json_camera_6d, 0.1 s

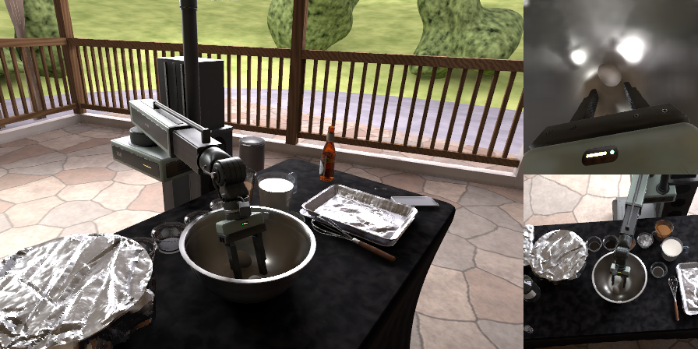R -26 245 853, 20 98 5, -84 20 -51, 58. Camera 587, 3 -92 -39
{"arm": {"position": [-0.026, 0.245, 0.853], "rotation": [0.506, -0.065, -0.860, -0.838, 0.197, -0.508], "gripper": 0.058}}

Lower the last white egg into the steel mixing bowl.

{"arm": {"position": [-0.026, 0.243, 0.852], "rotation": [0.506, -0.066, -0.860, -0.838, 0.197, -0.508], "gripper": 0.058}}
